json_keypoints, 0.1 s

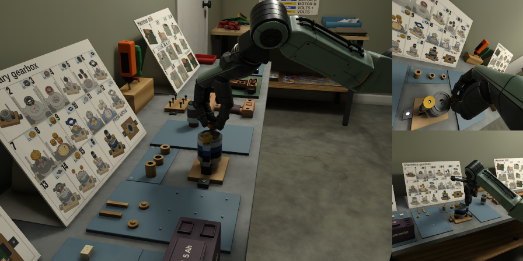R 552 -92 104, 0 0 -100, 47 -88 0, 12, tips 18 41 147, 32 75 149, 8 70 148, -13 51 67. Camera 753 659 437, -19 -89 -42, -98 21 0
{"arm": {"points": [551.8, -92.5, 224.3, 544.0, -78.2, 104.3, 559.1, -106.7, 104.2], "thumb": [17.6, 41.3, 147.3], "index": [31.6, 74.6, 148.6], "middle": [7.8, 70.5, 148.0], "ring": [-13.3, 51.3, 67.0]}}

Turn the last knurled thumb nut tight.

{"arm": {"points": [553.2, -94.4, 224.9, 548.3, -85.6, 104.9, 557.6, -103.3, 104.9], "thumb": [18.1, 42.7, 146.8], "index": [31.1, 74.6, 148.1], "middle": [6.8, 69.5, 147.6], "ring": [-13.3, 50.5, 67.5]}}
